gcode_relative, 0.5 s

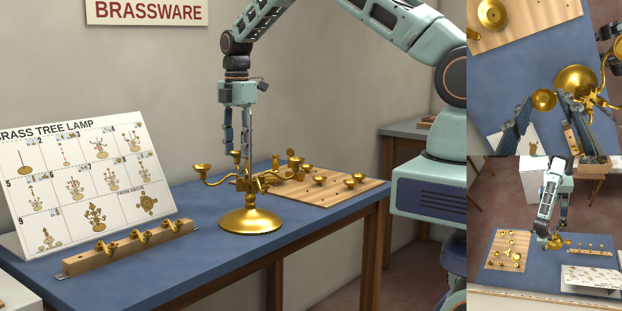R 626 -83 163, -2 3 -100, -99 16 3, 52. Base. Camera -206 958 460, 61 -76 -23, -78 -63 -1

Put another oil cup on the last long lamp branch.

G91 G1 X0.0 Y-1.9 Z19.3 A0.0 B0.0 C0.0 S60.4
